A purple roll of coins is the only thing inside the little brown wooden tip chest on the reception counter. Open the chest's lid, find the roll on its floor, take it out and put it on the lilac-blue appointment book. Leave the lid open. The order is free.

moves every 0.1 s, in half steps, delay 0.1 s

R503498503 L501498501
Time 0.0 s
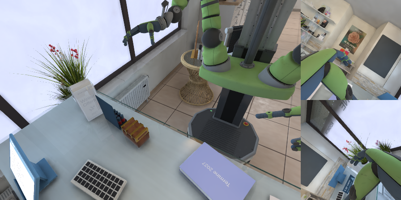C543 R482568421467529410407504535118t515472641i523610644m506610644e574509531 L580592315404524489498536593118t515527641i523390644m506390644e676514379

Ri499500500m500498500
Ri497500500m499475497
R501498501i495500500m498442479
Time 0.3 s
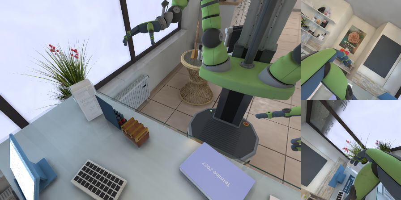C543 R482568421467529410407504536118t515472641i522610644m506608644e574509531 L580592315404524489498536593118t515527641i523390644m506390644e676514379

Ri494500500m500433451
Ri495500500m502455450
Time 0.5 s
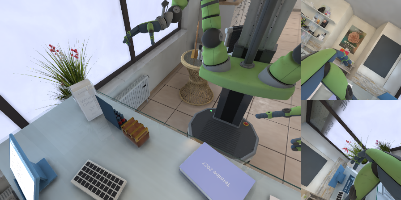C543 R482568421467529410407504536107t515472641i520610644m504578638e574509531 L580592315404524489498536593118t515527641i523390644m506390644e676514379

Rm502483464
hold
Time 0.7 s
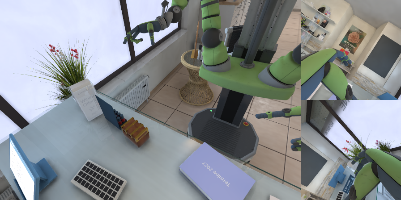C543 R482568421467529410407504536085t515472641i516610644m506535592e574509531 L580592315404524489498536593118t515527641i523390644m506390644e676514379

Rm500499492
Rt500501500i500499500
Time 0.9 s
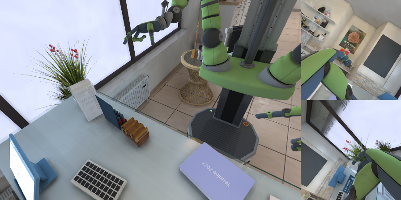C543 R482568421467529410407504536084t515472641i515610644m506533584e574509531 L580592315404524489498536593118t515527641i523390644m506390644e676514379

R500506492t500506502i500494500
R497520476504502499500t500511502i500488500
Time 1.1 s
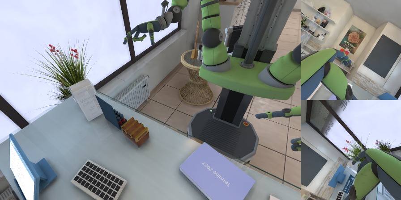C543 R482568421467529410407504536083t515474641i515609644m506533581e574509530 L580592315404524489498536593118t515527641i523390644m506390644e676514379

R493538454509504497500t500511504i500488500
R491552440510506496500t500511501i500488500
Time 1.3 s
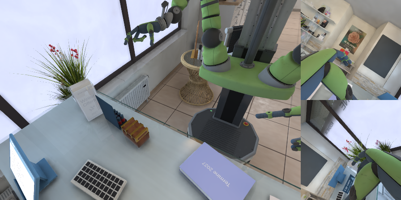C543 R482570419467530411407504536071t515481643i515601644m506533581e571509527 L580592315404524489498536593118t515527641i523390644m506390644e676514379

R493562430513506496500t500509499i500488500
R495566428513506496500t500505498i500488500
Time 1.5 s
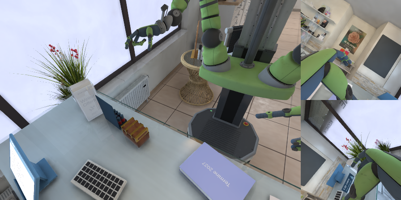C543 R481573416466532412407504537063t515486645i515595644m506533581e569508524 L580592315404524489498536593118t515527641i523390644m506390644e676514379

R498568428514506495500t500505500i500488500
R502570429514506495500t500506501i500488500
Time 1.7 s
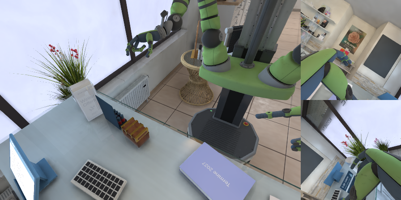C543 R480578410465536413408504539054t515491643i515587644m506533581e563508517 L580592315404524489498536593118t515527641i523390644m506390644e676514379

R505574432514506495500t500508499i500488500
R508576432513506496500t500508499i500488500
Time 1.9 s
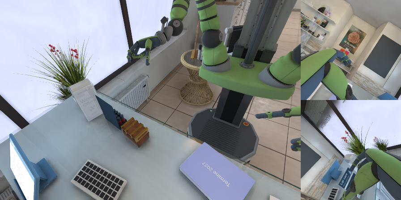C543 R480586403464541416409504541047t515493645i515577644m506533581e555508507 L580592315404524489498536593118t515527641i523390644m506390644e676514379

R511576432513506496500t500506501i500488500
R514578435513506496500t500510501i500495500
